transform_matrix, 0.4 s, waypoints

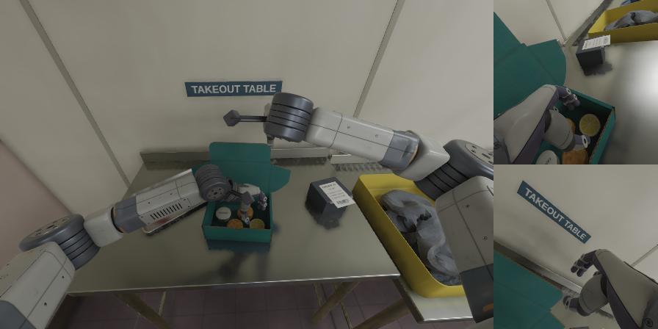R 609 -91 338, 42 -5 -91, 90 -9 42, 46, tips 15 16 124, 24 77 126, 7 77 125, -10 40 66, -22 39 60. L 515 -46 94, -16 -19 -97, -75 67 -1, 58, tips 15 -10 125, 24 -83 125, 7 -83 125, -10 -40 65, -21 -39 59. Camera 135 -4 616, 77 -3 -64, -4 -100 0
right matrix: 0.103 0.903 0.417 0.609 0.995 -0.091 -0.048 -0.091 -0.006 0.420 -0.908 0.338; gripper: 0.046; thumb: 0.015 0.016 0.124; index: 0.024 0.077 0.126; middle: 0.007 0.077 0.125; ring: -0.010 0.040 0.066; little: -0.022 0.039 0.060
left matrix: -0.648 -0.745 -0.159 0.515 -0.720 0.667 -0.192 -0.046 0.249 -0.010 -0.968 0.094; gripper: 0.058; thumb: 0.015 -0.010 0.125; index: 0.024 -0.083 0.125; middle: 0.007 -0.083 0.125; ring: -0.010 -0.040 0.065; little: -0.021 -0.039 0.059

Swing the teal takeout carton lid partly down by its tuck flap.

right matrix: 0.103 0.903 0.417 0.611 0.995 -0.091 -0.049 -0.077 -0.006 0.420 -0.908 0.337; index: 0.024 0.077 0.125; ring: -0.010 0.040 0.065; little: -0.021 0.039 0.059
left matrix: -0.825 -0.548 -0.138 0.514 -0.534 0.836 -0.127 0.001 0.185 -0.031 -0.982 0.108; gripper: 0.057; thumb: 0.015 -0.011 0.125; index: 0.024 -0.084 0.125; ring: -0.010 -0.041 0.065; little: -0.022 -0.039 0.060
